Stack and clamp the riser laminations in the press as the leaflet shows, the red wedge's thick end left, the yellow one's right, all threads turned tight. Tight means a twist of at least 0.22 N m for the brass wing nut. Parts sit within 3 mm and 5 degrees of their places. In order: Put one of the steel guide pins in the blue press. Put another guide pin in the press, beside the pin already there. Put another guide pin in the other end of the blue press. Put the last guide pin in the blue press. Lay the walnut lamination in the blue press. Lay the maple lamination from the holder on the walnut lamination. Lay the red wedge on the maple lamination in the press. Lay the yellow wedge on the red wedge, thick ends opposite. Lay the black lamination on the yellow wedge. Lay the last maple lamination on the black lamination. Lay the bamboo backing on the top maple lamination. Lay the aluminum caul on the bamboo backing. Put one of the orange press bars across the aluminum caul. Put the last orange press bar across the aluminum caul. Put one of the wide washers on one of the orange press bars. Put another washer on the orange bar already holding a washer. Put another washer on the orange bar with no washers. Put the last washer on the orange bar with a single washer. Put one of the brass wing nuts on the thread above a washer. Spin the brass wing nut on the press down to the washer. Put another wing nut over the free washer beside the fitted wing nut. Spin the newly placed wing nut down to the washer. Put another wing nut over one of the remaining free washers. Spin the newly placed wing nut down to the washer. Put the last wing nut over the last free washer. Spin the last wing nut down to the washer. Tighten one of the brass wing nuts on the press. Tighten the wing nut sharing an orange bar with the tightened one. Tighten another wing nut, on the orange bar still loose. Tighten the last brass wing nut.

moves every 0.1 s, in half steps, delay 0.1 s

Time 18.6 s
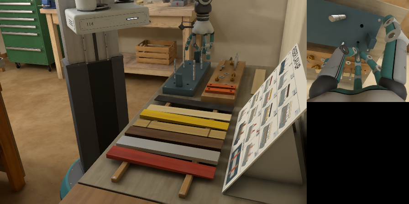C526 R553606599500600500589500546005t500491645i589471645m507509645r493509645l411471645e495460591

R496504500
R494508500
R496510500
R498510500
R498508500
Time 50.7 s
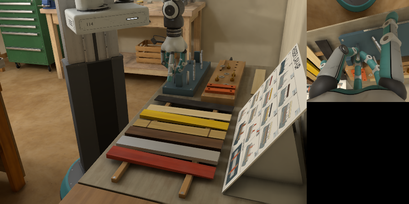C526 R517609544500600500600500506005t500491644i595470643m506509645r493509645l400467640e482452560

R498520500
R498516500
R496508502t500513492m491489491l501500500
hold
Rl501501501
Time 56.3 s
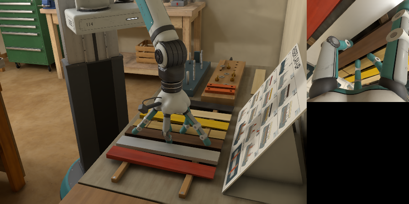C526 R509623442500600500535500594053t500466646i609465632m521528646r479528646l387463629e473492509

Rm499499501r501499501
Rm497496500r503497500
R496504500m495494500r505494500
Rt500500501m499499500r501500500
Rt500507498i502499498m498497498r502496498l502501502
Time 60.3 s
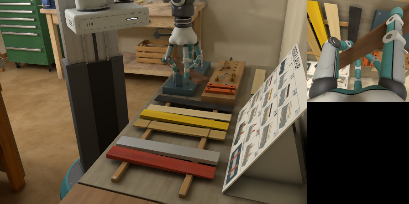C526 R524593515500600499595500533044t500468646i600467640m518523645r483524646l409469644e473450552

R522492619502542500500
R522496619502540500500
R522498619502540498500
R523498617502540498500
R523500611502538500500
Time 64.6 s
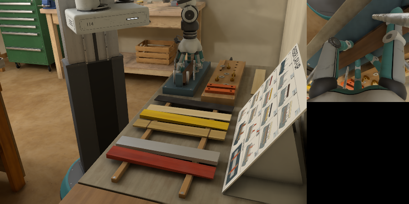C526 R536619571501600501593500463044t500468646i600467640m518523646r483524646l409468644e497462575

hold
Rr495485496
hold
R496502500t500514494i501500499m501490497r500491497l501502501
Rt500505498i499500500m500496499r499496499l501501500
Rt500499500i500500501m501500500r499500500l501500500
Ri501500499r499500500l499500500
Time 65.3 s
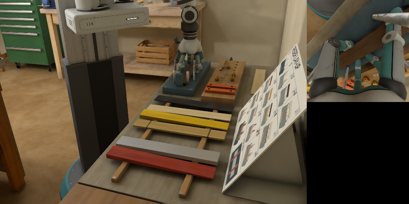C526 R536619571501600501593500463045t500468646i600467640m518524646r483525646l409468644e497462575

Rt500499500i502500499m501500500r499500500l500501500
Rt500499500i500501500m501500500r498501500l500501500
Rt500497500i502500499m502502500r497502500
Rt500492501i504500497m505506500r493507501l495500498
Rt500491501i505499496m506508500r492508501l486498492
Rt500490501i509498493m506508500r492508501l485498491
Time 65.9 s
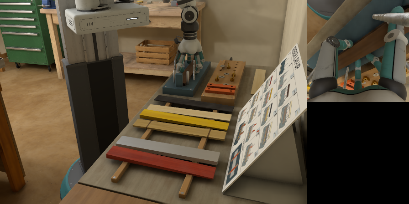C526 R536620571501600501593500463051t500465646i602466638m520527646r481527646l408468643e497462575

Rt500492501m503504500r493507501l484496489
Rt500493501m500500501r495506501
Rt500499500i506498494m499499500r500501500l493498494
Rt500508499i503499497m496495499r505495499l501500500
Rt500516496i499500501m492490497r509489497l505502504
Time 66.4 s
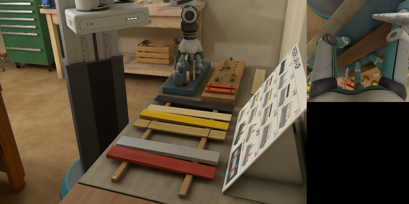C526 R536619571501600501593499463068t500457646i609465633m524533647r474534646l389464631e497462575

Rt500519494i496501503m491488495r511486495l506502505
R498498500t500513496i494502504m493491497r507490497l506502505
R498482500t500490503i505499496m505507502r495507502l495498496
R498466500t500488503i508497493m507509503r493508503
R498442500t500488503i508497493m508510503r492509503
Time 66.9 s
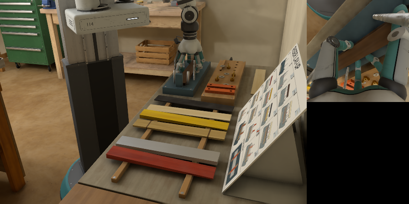C526 R536619571501600501593500463048t500468644i605466636m518526644r482526644l394466635e497461575

R498424498t500496501m503504501r497504501
R494414486500508502500t500501500m501500500r499500500
R493414468500518502500t500503500i502499498m499498500r501498500
R490430440500532500500i503499497
R487452414500544500500t500501500m499499500r501499500
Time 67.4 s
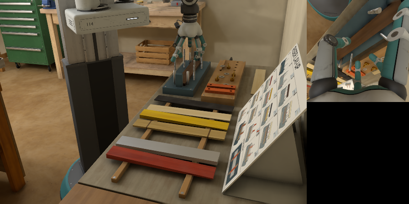C526 R535597566501600501589500454065t500459647i611464631m524533647r476533647l388463630e479447573

R485484396500552502500i501500499
R485508388500556502500i501500499
R483522387498556502500
R483524387498556500500
R483526387498558500500
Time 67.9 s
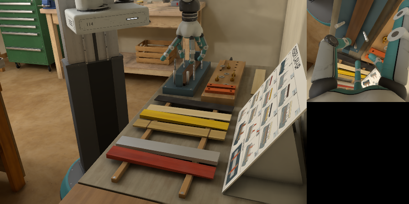C526 R531596537500600501556501417064t500460647i611464631m523533647r476532647l388463630e479450559

R483530387498558500500
R483534389498556500500
R483536391498554500500
R483538393498554500500
R483540395498554500500
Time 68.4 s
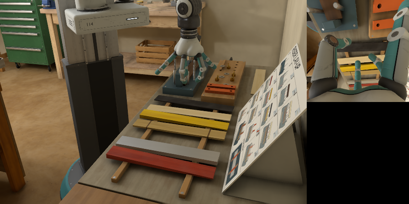C526 R528604509500600501510501401064t500460647i611464631m523533647r476532647l388463630e481458545

R485536406498548500500
R486530420498540500500
R490526440496530500500
R493524460496522500500
R497522480498512500500
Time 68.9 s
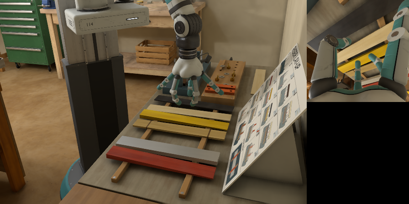C526 R524615484500600500467500406064t500460647i611464631m523533647r476532647l388463630e482472529

R498518494
R498510500
hold
hold
hold
hold
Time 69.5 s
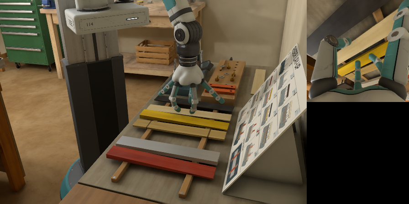C526 R524618482500600500464500407064t500460647i611464631m523533647r476532647l388463630e483474528

R498500502t500504500m498497500r502497500
R498504502t500506500m497495500r503496500
R500506504r503496500
R500506504t500504499i501500499m498497499r503497499
R498510504500498500500t500501500i502499498m499499500r501499500
R498514502i503499497r501499500
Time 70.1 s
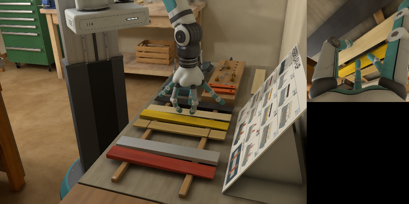C526 R525620483500600499464499407053t500466646i610464631m520528646r480528646l388463630e483475527

R498516502i503499497
R498514502t500498500m501501500r499501500
R498508500t500497500m502502500r498503500
R496504498
R496502496m501502500r498504501
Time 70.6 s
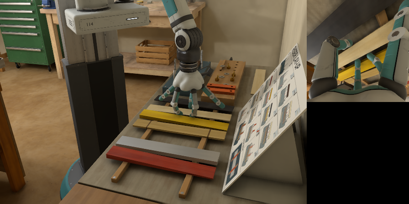C526 R525624483500600499465499406056t500463647i612464630m522529647r479528646l388463630e485478526

Rt500501500i501500499m499499500r500501501
R496502500i502499498
R498504502
R498504502t500501500i502499498
R498502502i501500499r500501500
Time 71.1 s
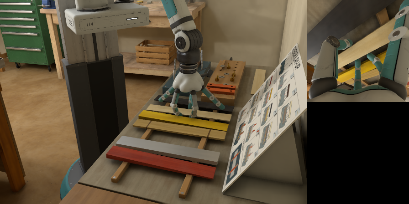C526 R525625482500600499465499406054t500465647i613463629m521528647r479527647l388463630e485478526

R498502502
Rr500502500
hold
Rt500502500m499499500r501500501
Rt500506500m497496500r503497501
R498498498t500509500m495493500r505494500
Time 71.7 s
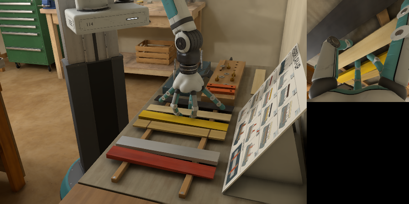C526 R525625483499600499465499406051t500467647i613463629m520527647r480527647l388463630e485479526

Rt500503500m497496500r504496500
R498500500t500503498i499500500m499498499r502498499
Rt500508496i496501503m497495497r504495497l502501502
Rt500513494i494502505m495492495r506492495l505502505
Rt500514494i494502505m495491495r506491495l507503506
Rt500514494i494502505m496491496r505491496l507502506
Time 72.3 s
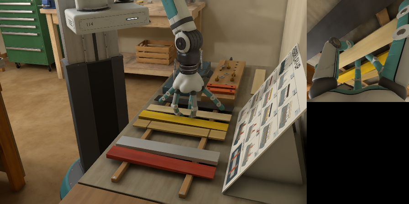C526 R525625482499600499465499406045t500468647i609465632m517525646r483525646l390464632e485479526

Ri494502505l506502505
Ri494502504r504491497l506502505
Ri494502504m497491497
Ri494502504
Ri493502504m498491497
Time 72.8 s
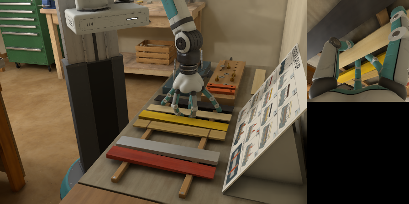C526 R525625482500600499465499406045t500469647i600467639m517525646r483525646l399467639e485479526

Ri493502504r503490497l501500501
R498496500i493502504
R496482500
R496464502
R498440506500498498500i496502502m499490497r503490496
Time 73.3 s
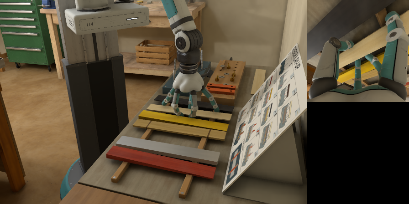C526 R525624482500600499465499406045t500469646i593469643m517525646r482524647l401467640e485478526

R500424514502494500500
R503428546502478500500
R508446580500460500500
R511456604500448500500
R513460614500444500500
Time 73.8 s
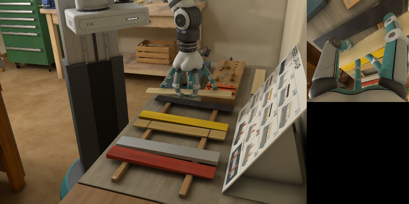C526 R526607492500600500481500402045t500469646i591469644m517525646r482524647l401467641e481464536

R513462616500442500500
R511462616502442500500m500489497r503489496
R511462616502442500500
R513464616500442500500
R512468618500442502500
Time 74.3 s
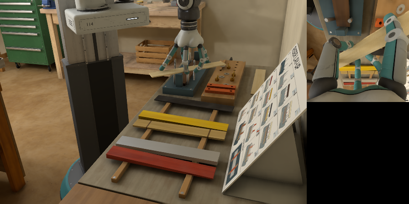C526 R530597523501600499535499406045t500469646i591469644m518525646r482524647l401467641e478451555

R512474618502440502500
R512484618502440500500
R512494618502442500500
R511504608502446500500
R509510590502454500500r502489496
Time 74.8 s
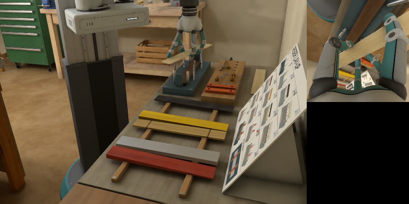C526 R534592559500600499583499444045t500469646i591469644m518525646r482524647l401467641e477446573

R506518564502468500500
R505526542502478500500
R501532522502488500500m501488497r502489496
R500534510
R498532502
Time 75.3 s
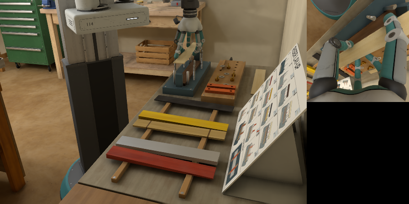C526 R536598572500600499594500465045t500469647i591469644m518525646r482524647l401467641e482449577

R498524500
R498512500
R498502500500500498500
hold
hold
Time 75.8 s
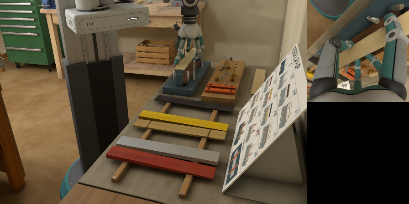C526 R536604572500600500594500465045t500469647i591469644m518525647r482524647l401467641e486452577

hold
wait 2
R498502498494498502500
R498508496490496504500
R498510498492496504500
R498510498
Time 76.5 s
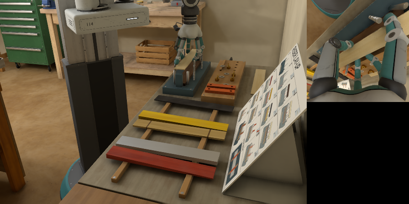C526 R536604572499600496594500466045t500469647i591469644m518525647r482524647l401467641e487452578

R498506500m501488496r501489496
R500502504
R500502504502500498500
R498504502
R496506498504500498500
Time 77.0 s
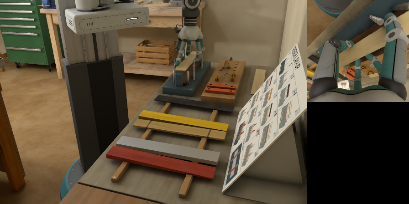C526 R536607572499600495594500467045t500469647i591469644m518525646r482524647l401467641e489454578

R496506498504500498500
R496508498504500498500
R498508500
hold
R498498500
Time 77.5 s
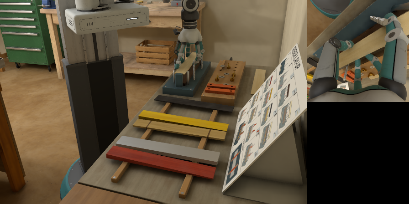C526 R536609572500600498594500467045t500469647i591469644m518525646r482524647l401467641e490455577

hold
hold
hold
R498510500
R498522500
R498530500
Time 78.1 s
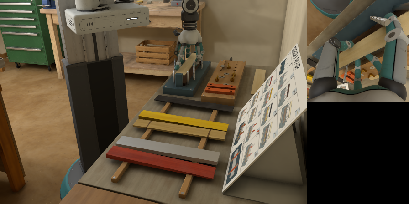C526 R536611572500600498594500467045t500469647i591469644m518525646r482524647l401467641e492457577

R498532500
R498524500
R498514500
R496506502
hold
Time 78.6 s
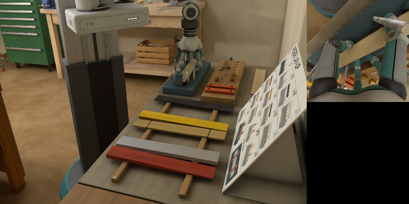C526 R536617572500600498594500467045t500469647i591469644m518525646r482524647l401467641e496461576

hold
R498498500
Rt500510496m501491497r501493497l498500499
Rt500504499i500501500m501497499r500497499l499500500
Rt500499500i500500501m500501500r499500500
Ri500500501l501500501
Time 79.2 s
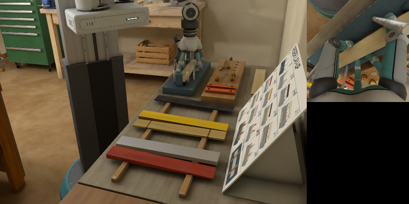C526 R536617572500600498594500467046t500468647i591469644m518525646r481524647l400467640e496461576

Rt500499499i499500500m501500500r499501500
Ri501500499m502500500
Rt500498500m503502500r498503500
Rt500493500i508499496m505506500r496506500l495499496
Ri513497492m505506500r496506500l492498494
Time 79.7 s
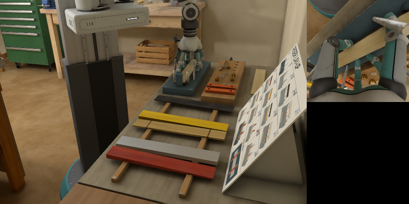C526 R536617572500600498594500467052t500465646i592468643m520527646r480527647l402467641e496461576

Rt500496500i515496490l489497491
Ri513497491m501502500l490497492
Ri509498493r500501500l493498494
R498496500i506499495l495499496
R498484500i504499497
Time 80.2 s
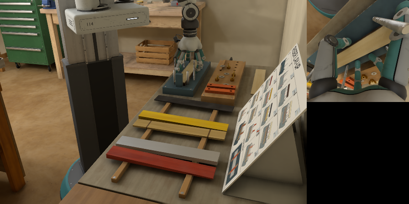C526 R536617572500600498594500467064t500460647i608464633m523532647r476532647l389464631e496461576

R498468500
R496448500
R496434496
R492424484500496500500
R491422466500490502500
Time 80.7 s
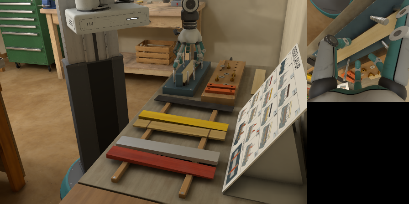C526 R536607571500600498594499467064t500460647i613463629m523533647r477532647l387464630e489454577

R482436433500480502500
R477454407500474502500
R473476391500470500500
R471492383500468500500
R470504381500466502500
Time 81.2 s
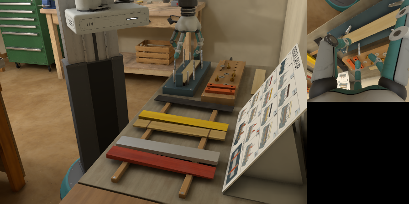C526 R531592552500600499599500486064t500460647i612463630m523533647r477532647l387464629e475446569

R471512383498466502500
R471518385498468500500
R469518383498468500500
R469520383498466500500
R469520385498466500500
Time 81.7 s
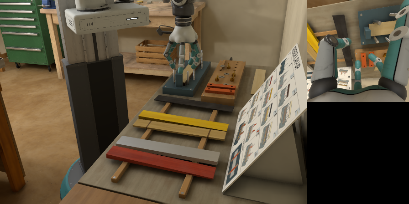C526 R524595520500600499599500517064t500460647i612463630m523533647r477532647l387464629e475450554

R469520385498468502500
R471520385498468502500
R471520385498468500500
R469520385500468500500
R469520385498468500500
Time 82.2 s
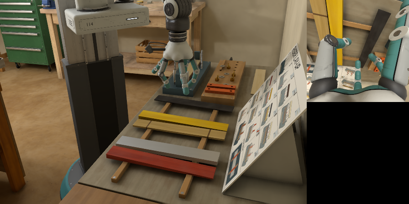C526 R516601488500600500588500547064t500460647i612463630m523533647r477532647l387464629e474459536

R471520385498468500500
R471518385498468500500
R469518385498468500500
R469518387498466500500
R471518387500466500500
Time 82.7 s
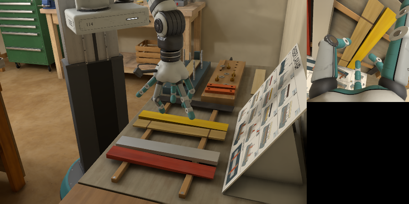C526 R508607456500600500570500572064t500460647i612463630m523533647r477532647l387464629e471473519

R471518385500468500500
R469518387498470500500
R471518397498472498500
R477516409498474498500
R482514429498480500500
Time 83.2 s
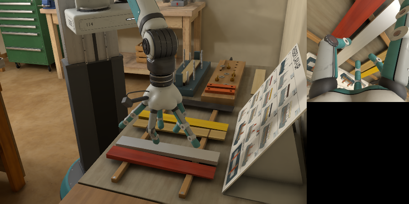C526 R501612425500600501545499589064t500460647i612463630m523533647r477532647l387464629e466495505

R485514452498486500500
R493518474498492500500
R496518492
R498510500
R498502502
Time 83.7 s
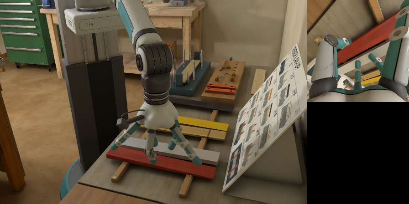C526 R498618413500600501534500594064t500460647i612463630m523533647r477532647l387464629e465513500

hold
hold
hold
R498500502t500503500m498497500r503497500
R498502502t500505500m497496500r503495500
R498504502t500505500
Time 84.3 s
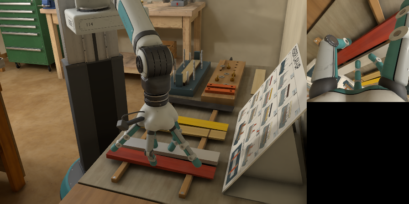C526 R498618413500600500534500594059t500463647i612463630m522531647r478530647l387464629e465513500

R498504502t500501500m500499500r501499500
R498506502t500505498i499500501m497496498r504496498l501500501
R498510502498502498500t500501500i500500499m500499500r501499500l500500499
R498512504t500503499m499498499r502497499
R496512504500500500500t500503499i500501500m498498499r502497499l500500499
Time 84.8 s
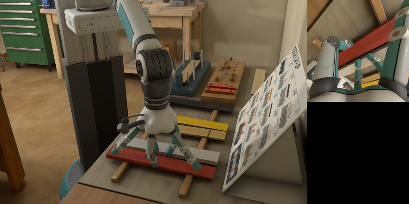C526 R498621413500600499535500594050t500467646i610464631m520528646r481526646l389464631e465514500

R498508504t500502499i503499497m499499499r501499499l497499497
R500504506t500497501m501502501r498503501
Rt500493502i504498496m503505502r495506501l496499496
R500500508t500496501m502503502r497504501l496499496
R500504506i503499497m502503502
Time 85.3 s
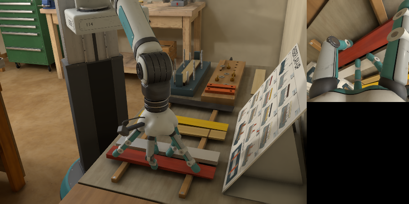C526 R498622414500600500535500594052t500464646i611464631m520527646r480526646l390464632e465515500

R498508502t500501500r499502501l498499498
R496512500r499503501
R498512500m501503501l498499497
R498510502m501504501l496499496
Rr498504502
